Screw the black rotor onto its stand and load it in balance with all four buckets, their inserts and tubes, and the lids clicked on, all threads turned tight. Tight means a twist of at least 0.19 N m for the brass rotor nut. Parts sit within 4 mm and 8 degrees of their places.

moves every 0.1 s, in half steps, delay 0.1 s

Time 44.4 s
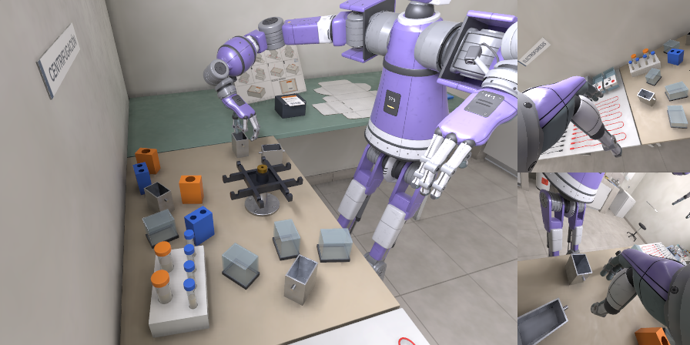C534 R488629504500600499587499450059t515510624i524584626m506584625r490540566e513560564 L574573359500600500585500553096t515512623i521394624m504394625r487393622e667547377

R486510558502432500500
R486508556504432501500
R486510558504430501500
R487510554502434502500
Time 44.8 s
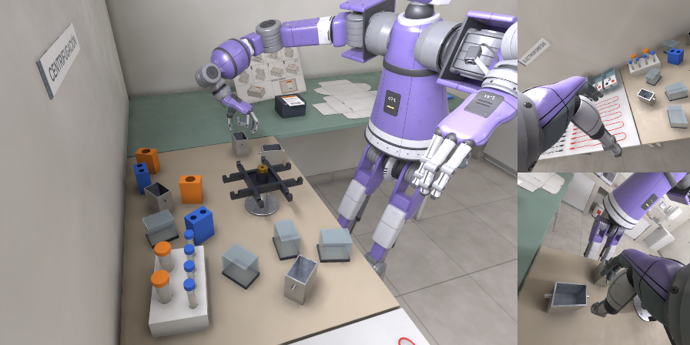C534 R485631517501600499600499497059t515510624i524584626m506584625r490540566e511561559 L574573359500600500585500553096t515512623i521394624m504394625r487393622e667547377

R487514552502440502500e495494493
R490518539502454502500
R493524523502470500500
R498526512502484500500
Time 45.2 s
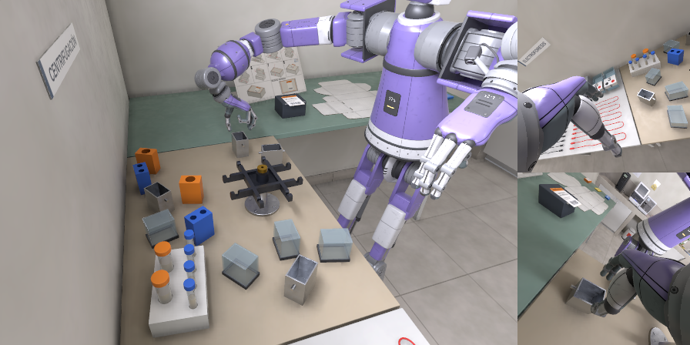C534 R483634525500600499595500530059t515510624i524584626m506584625r490540566e511561558 L574573359500600500585500553096t515512623i521394624m504394625r487393622e667546377

R497520504
R498510500
hold
hold
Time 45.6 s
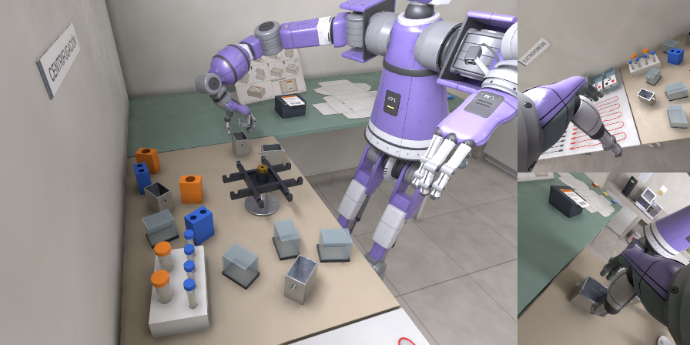C534 R482637525500600500594500533059t515510624i524584626m506584625r490540566e510562557 L574573359500600500585500553096t515512623i521394624m504394625r487393622e667547377

R500506500
R500514498
R500524498
R498530498502502500500t500503500i500497500m500497500
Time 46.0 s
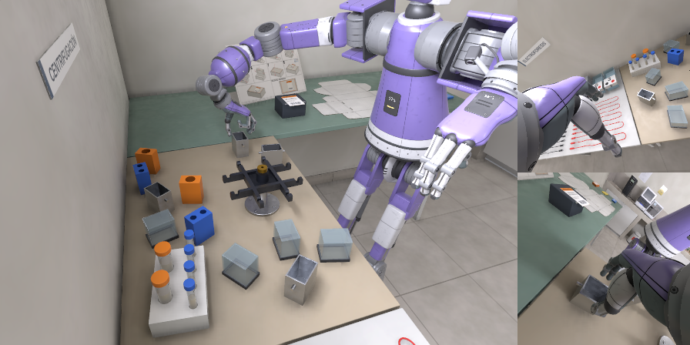C534 R483640525500600500595500533059t515510624i524584626m506584625r490540566e510564556 L574573359500600500585500553096t515512623i521394624m504394625r487393622e667547377

R498526500t500505500i500495500m500495500
R500520500t500505500m500495500
R500510500t500505500i500495500m500495500
R500504500t500504500i500495500m500495500
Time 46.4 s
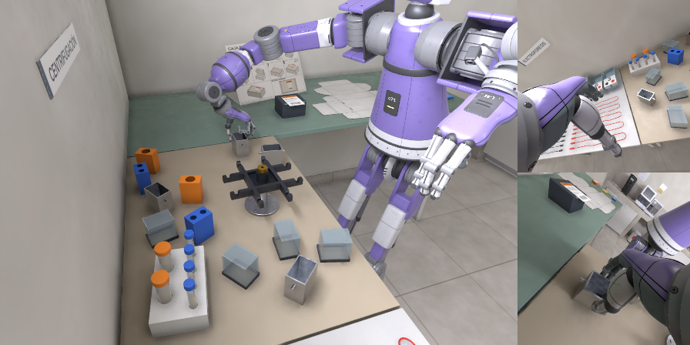C534 R482644525500600501595500532049t515515624i524579626m506578625r490540566e510566554 L574573359500600500585500553096t515512623i521394624m504394625r487393622e667547377

Rt500504500i500495500m500495500
Rt500499500i500495500m500501500
Rt500507499i499497499m500497499r500500499
Rt501516498i499494499m500494498r500500497
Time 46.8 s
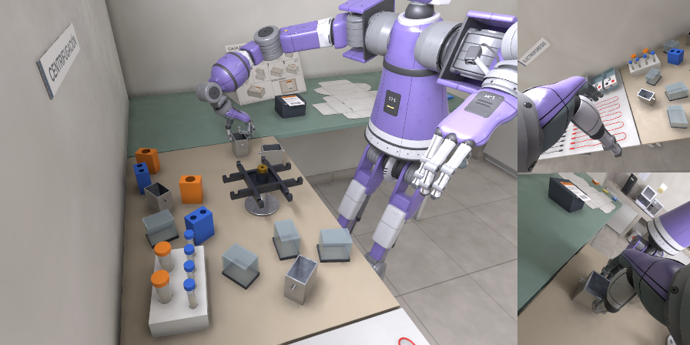C534 R482644525500600501595500532046t515515624i524575626m506576625r490540566e510566554 L574573359500600500585500553096t515512623i521394624m504394625r487393622e667547377

R500496500t502524495i499491498m500490497
R502484498t502522496r500500497
R508468493t502522495i499488498m500488497r500500497
R521446486
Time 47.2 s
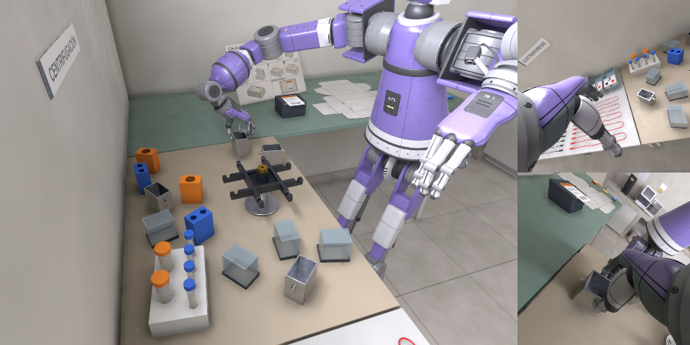C534 R483641525500600501595500532043t515518624i524576625m507576625r490540562e510565556 L574573359500600500585500553096t515512623i521394624m504394625r487393622e667547377

R535428477r500500497
R548418467502500500500r500500497e505462526
R558420459
R567438453504502501500m499489497r500501498
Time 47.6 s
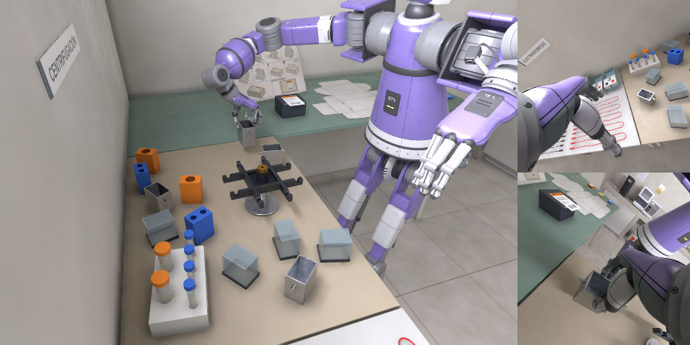C534 R492626518499600501595501532043t515518624i524575625m507575625r490540558e512558561 L574573359500600500585500553096t515512623i521394624m504394625r487393622e667546377

R574454448
R581472443504500499500
R586482438504500499500r500501499e490498478
R589488437504502499500e486498470
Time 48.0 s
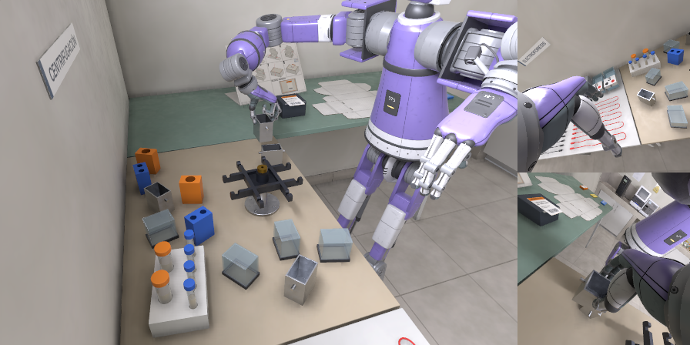C534 R509619507498600505595500532043t515518624i524575625m506575625r490542557e511556559 L574573359500600500585500553096t515512623i521394624m504394625r487393622e667546377

R589488437e485500462
R589488437502502498500r499501499e485504456
R589486437502502500500e485504446
R591490435504500501500e483506435
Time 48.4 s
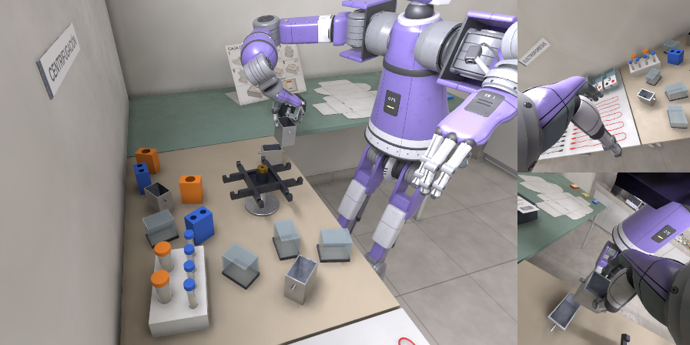C534 R528616494497600507595500530043t515518624i524575625m506575625r489543556e507557550 L574573359500600500585500553096t515512623i521394624m504394625r487393622e667547377

R589488435e485504427
R589486435502502498500e488504422
R588488439504502499500e493504417
R589488437e496504409
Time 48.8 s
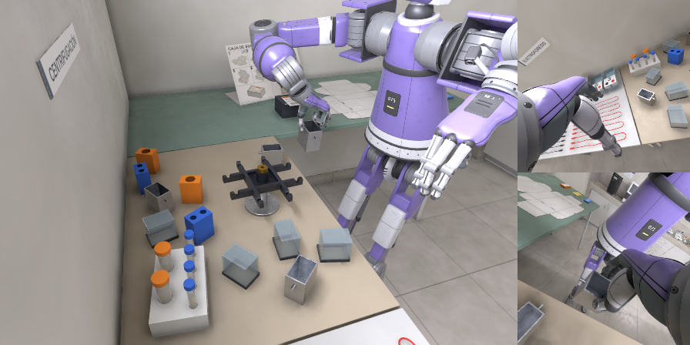C534 R547613481497599511595500530043t515518624i524575625m506575625r489543556e505558533 L574573359500600500585500553096t515512623i521394624m504394625r487393622e667547377

R587488436502502500500e503504407
R584488440502502500500e509504406
R581486443502502500500e515502407
R560492457e514502431
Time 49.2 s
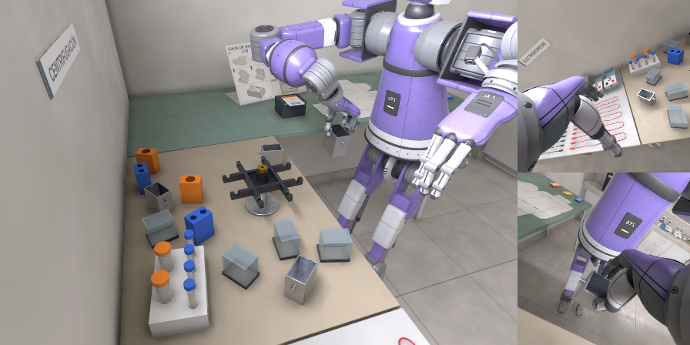C534 R565611469496599513596500529043t515518624i524575625m506575625r489543556e507558513 L574573359500600500585500553096t515512623i521394624m504394625r487393622e667546377

R538494473500500500500e511500455
R517498487500500500500e506500479
Re501500494
hold
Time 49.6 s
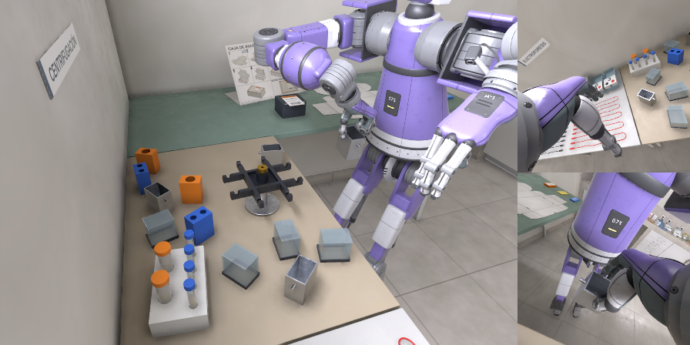C534 R570610465496599513596500529043t515518624i524575625m506575625r489543556e508558507 L574573359500600500585500553096t515512623i521394624m504394625r487393622e667546377

hold
B501500500
R500498500 B508498501
B520494502
B534489503
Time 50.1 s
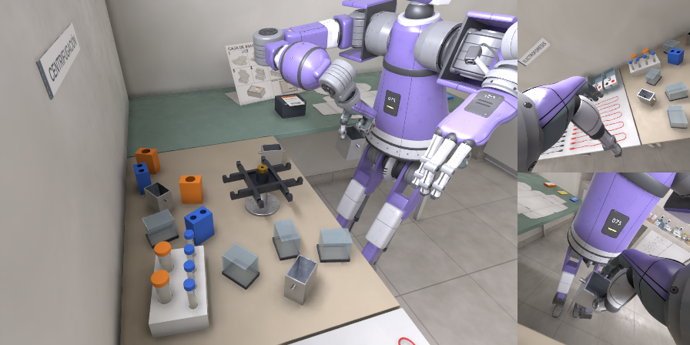C534 R569610464495599513596501529043t515518624i524575625m506575625r489543556e505558506 L574573359500600500585500553096t515512623i521394624m504394625r487393622e664547376

R490500498500500498500 B547485504
B555483505
B558483505
B558483505
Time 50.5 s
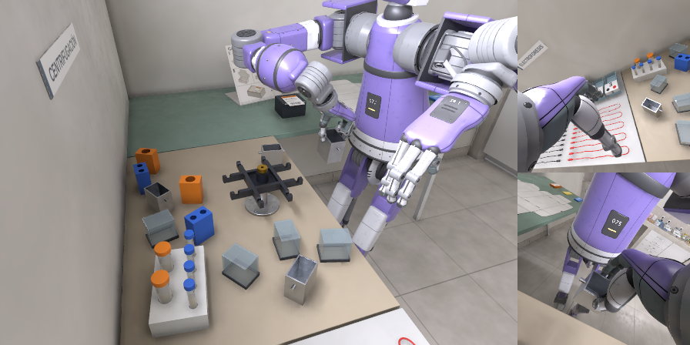C534 R548610458496599513595500531043t515518624i524575625m506575625r489543556e482558499 L554573353500600500584500554096t515512623i521394624m504394625r487393622e643547371

B552485505
B543487505
B530491503
B515495501
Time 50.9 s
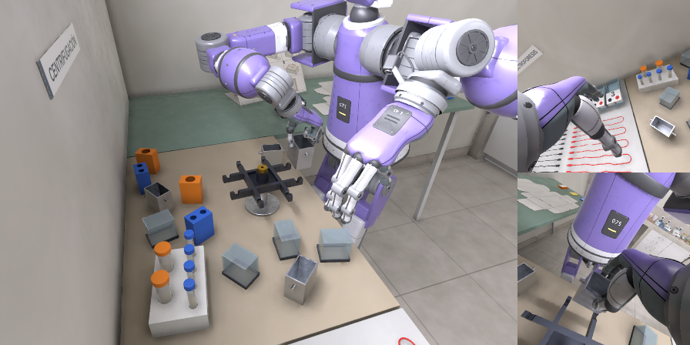C534 R527610451496599513595499532043t515518624i524575625m506575625r489543556e463558492 L534573346500600500583499555096t515512623i521394624m504394625r487393622e626547366

hold
hold
hold
R498500500
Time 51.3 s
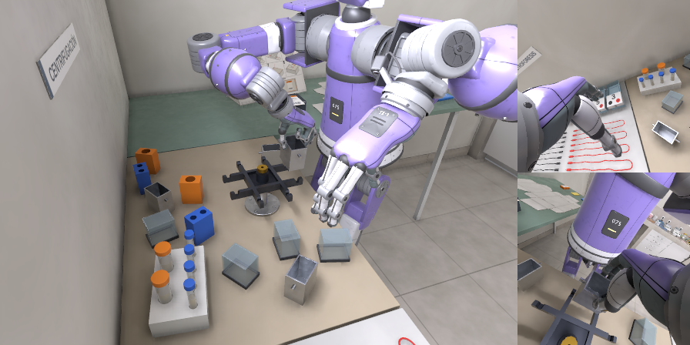C534 R526610451496599513595500532043t515518624i524575625m506575625r489543556e463558492 L533573346500600500583500555096t515512623i521394624m504394625r487393622e625547366

hold
hold
hold
hold
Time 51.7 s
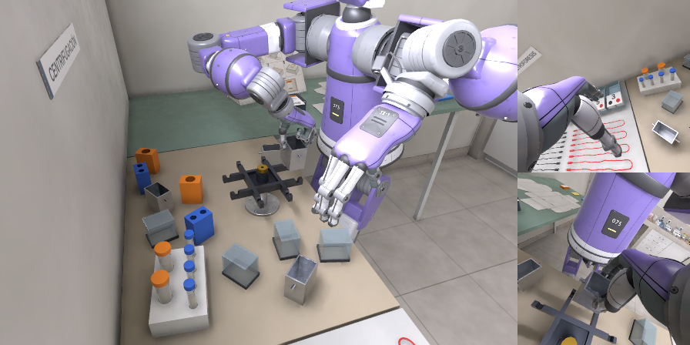C534 R525610451496599513595500532043t515518624i524575625m506575625r489543556e463558492 L533573346500600500583500555096t515512623i521394624m504394625r487393622e625547366

hold
hold
R498504500
R496508499
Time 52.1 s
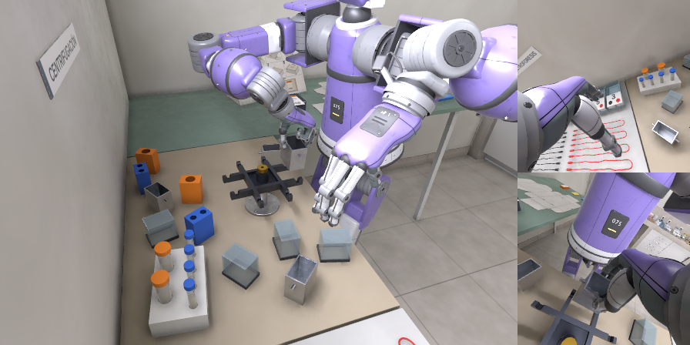C534 R525610451496599513595500532043t515518624i524575625m506575625r489543556e462558492 L533573346500600500583500555096t515512623i521394624m504394625r487393622e625547366

R496514499502502500500
R496518499
R498514500
R500508498
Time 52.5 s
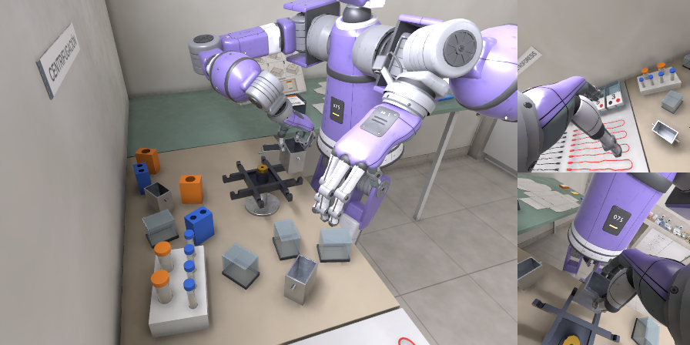C534 R524614451496599514595500531043t515518624i524575625m506575625r489543556e463560492 L533573346500600500583500555096t515512623i521394624m504394625r487393622e625547366

R500504498
hold
hold
hold
R502500502500496500500t500522495
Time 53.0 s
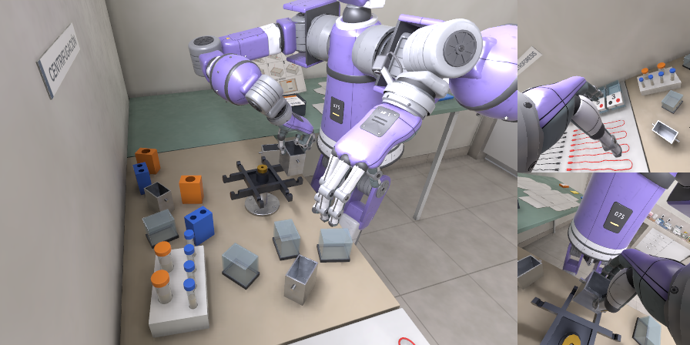C534 R524615451496599514595500531043t515518624i524575625m506575625r489543556e463561492 L533573346500600500583500555096t515512623i521394624m504394625r487393622e625547366

R503504505500494500500
R504510503
R502516500
R500514498
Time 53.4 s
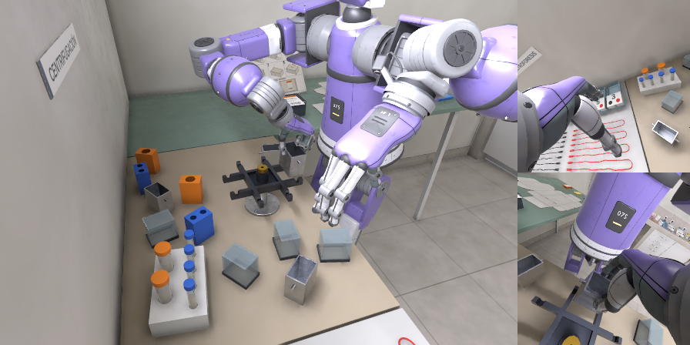C534 R525617451495599514594500534043t514518624i524575625m506575625r489543556e463562492 L533573346500600500583500555096t515512623i521394624m504394625r487393622e625547366

R501508496496500499500
R499506504487500495500t503522495i499489498
R495510515479500494500
R494520517481500494500
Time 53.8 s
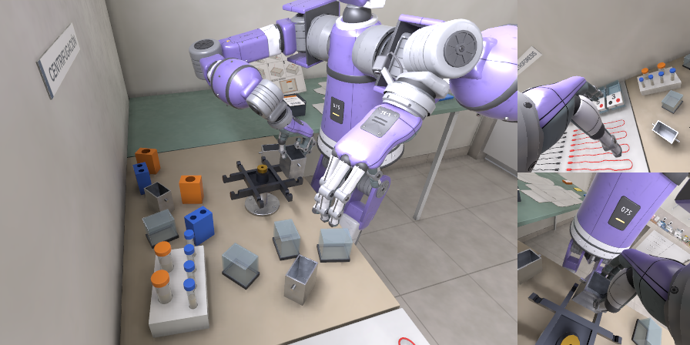C534 R525619452498600506594500534043t515518624i524575625m506575625r489543556e462564497 L533573345500600500583500555096t515512623i521394624m504394625r487393622e625547366

R496532511489500496500
R497538504e502516511
R500540500e504516501
R500540500e505518497
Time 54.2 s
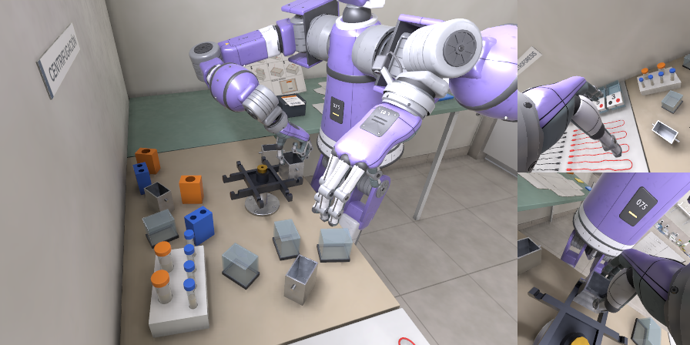C534 R524626453500600501594500534043t515518624i524575625m506575625r489543556e462568501 L533573345500600500583500555096t515512623i521394624m504394625r487393622e625547366

R500538500e504520499
R500528500e504514499
R500520500
R500512500
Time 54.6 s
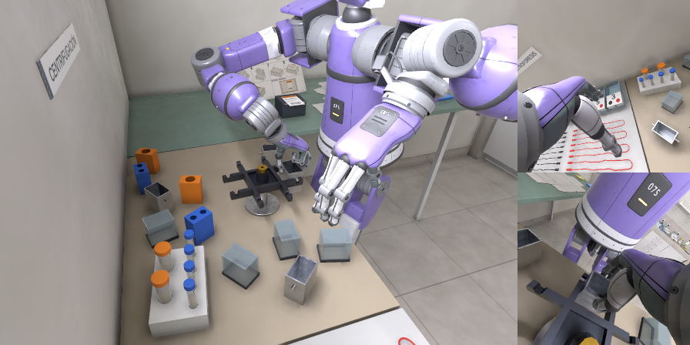C534 R524633453500600501594500534043t515518624i524575625m506575625r489543556e463571501 L533573346500600500583500555096t515512623i521394624m504394625r487393622e625547366

R500504500
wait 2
Rt501511498i499494499m500494499
R500498500t501500500i500499500m500499500
Rt500499500i500501500m500501500
R500494500t500499500i500502500m500502500
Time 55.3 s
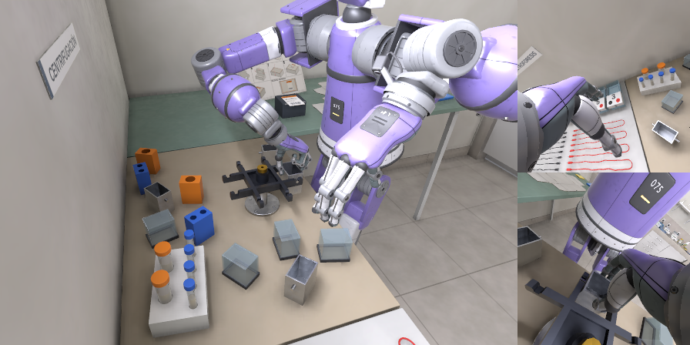C534 R524634453500600501594500534045t515516624i524576625m506576625r489543556e463572501 L533573346500600500583500555096t515512623i521394624m504394625r487393622e625547366

R498482500500502500500t500499500i500503500m500503500
R494468499500506500500t500501500i500501500m500501500
R476452497500518500500t500495500i500505500m500505500r500499502
R454442496500534500500t500494500i500506500m500505500r500499505
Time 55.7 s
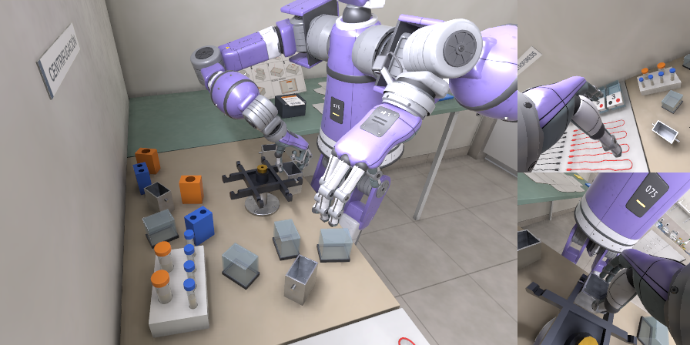C534 R523629453500600501595500531048t515515624i524578625m506578625r489543556e461568503 L533573346500600500583500555096t515512623i521394624m504394625r487393622e625547366

R432450494500550500500t500495500i500505500m500505500
R420470491500560500500r501499505e491472580
R412486490500568500500r501499505e497478583
R412496492500568500500e502486578
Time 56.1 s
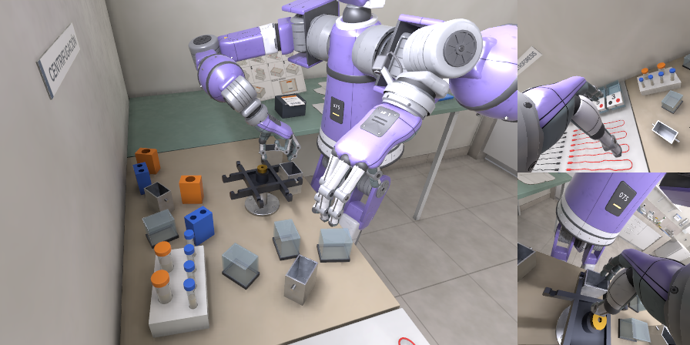C534 R509620451500600501600500493059t515510624i524584625m506584625r490541562e459562519 L533573346500600500583500555096t515512623i521394624m504394625r487393622e625546366

R410504491500568500500r500499503e506492571
R412504490500566500500e508492561
R412506490500566500500e507494553
R414510492500568502500e509496547
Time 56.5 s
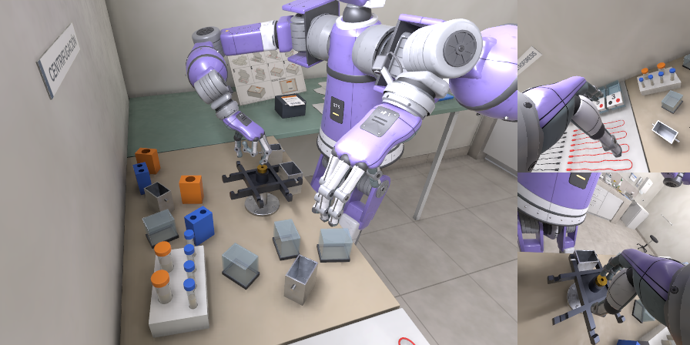C534 R490620449501600501584500446059t515510624i524584625m506584625r490540565e461561532 L533573346500600500583500555096t515512623i521394624m504394625r487393622e625546366

R414514492500568502500e508496540
R410514489498568502500e510494533
R412518490498566502500
R412518490500566502500
